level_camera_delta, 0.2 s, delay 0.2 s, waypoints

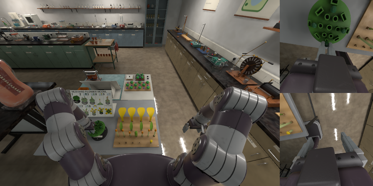R 374 669 292, 0 100 0, 100 0 0, 94. L -388 755 322, 0 100 0, 100 0 1, 13. Base. Camera 898, 0 70 71, 100 0 0

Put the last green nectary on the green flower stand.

R501500500 L500504500500501500490
